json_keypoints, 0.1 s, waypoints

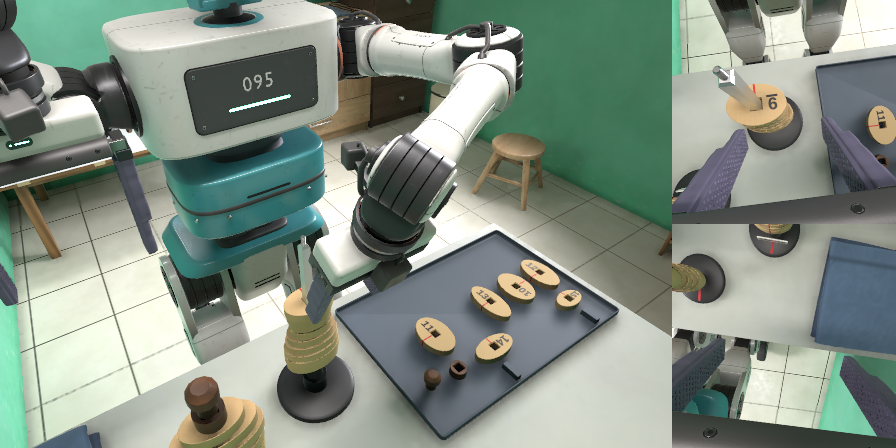R 300 -291 356, 0 0 -100, 0 -100 0, 128. L 403 -23 236, -41 0 -91, -1 100 0, 82. Base. Camera 750 -251 672, -68 42 -60, 54 84 -2
{"right": {"points": [300.2, -291.0, 476.4, 300.3, -216.7, 356.6, 300.2, -364.7, 356.3]}, "left": {"points": [452.2, -22.8, 345.6, 402.7, 27.9, 236.1, 403.3, -74.4, 236.2]}, "base": [0.0, 0.0, 0.000]}

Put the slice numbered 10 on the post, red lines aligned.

{"right": {"points": [299.8, -290.3, 476.5, 300.0, -216.1, 356.7, 299.9, -364.1, 356.4]}, "left": {"points": [452.1, 53.0, 332.9, 403.4, 95.7, 223.5, 403.2, 11.4, 223.1]}, "base": [0.1, 0.0, 0.000]}
